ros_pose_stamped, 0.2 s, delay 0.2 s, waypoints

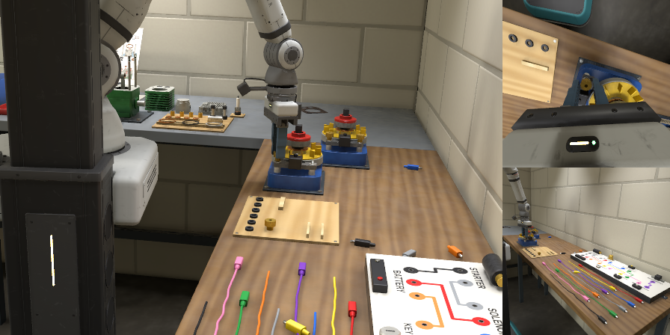R 262 -388 84, 0 0 -100, 97 24 0, 25. Base. Camera -1195 -299 473, 96 -2 -28, -1 -100 4
pose: {position: {x: 0.2616, y: -0.3877, z: 0.0842}, orientation: {x: -0.615, y: -0.789, z: 0.000, w: 0.000}}
gripper: {position: 0.0247}
base: {forward: 0.0000, left: 0.0000, turn_left: 0.000}

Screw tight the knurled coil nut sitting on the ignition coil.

pose: {position: {x: 0.2618, y: -0.3878, z: 0.0839}, orientation: {x: -0.617, y: -0.787, z: 0.000, w: 0.001}}
gripper: {position: 0.0000}
base: {forward: -0.0001, left: 0.0000, turn_left: 0.000}
